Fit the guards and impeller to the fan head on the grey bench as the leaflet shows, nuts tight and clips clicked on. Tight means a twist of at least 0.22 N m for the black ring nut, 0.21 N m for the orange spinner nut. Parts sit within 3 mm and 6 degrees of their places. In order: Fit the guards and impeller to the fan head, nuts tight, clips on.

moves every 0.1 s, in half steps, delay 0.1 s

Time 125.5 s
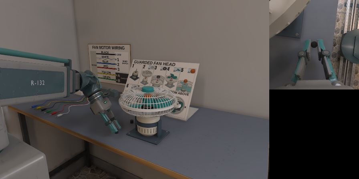C516 R473592428551582475456500410014e439540418

R471378582500528500500
R495376582498530500500
R528378575498530500500
R553382571498528500500
R567404561500524498500
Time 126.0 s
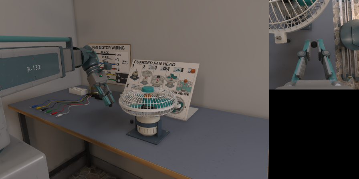C516 R469568444545582466440500420014e439521438

R569430552500518498500
R553470535500512498500
R535500522
R516514511
hold
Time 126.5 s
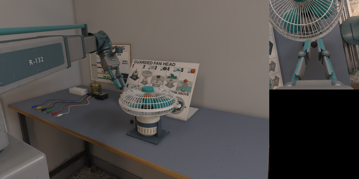C516 R480555453541582461431500428014e451510451

hold
hold
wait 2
R500502498500500502500
R500506498
R500508498
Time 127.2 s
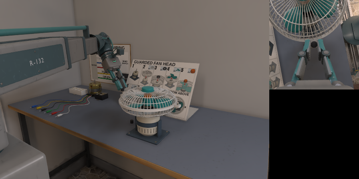C516 R481557454541582461430500428014e451511452

R500512500
R500512500
R500512500
R500512500
R500514500
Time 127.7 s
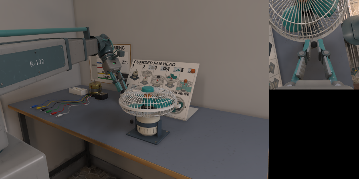C516 R481559454540582460430500428014e452513452

R500514500
R500514500
R500514500
R500516500
R500518500
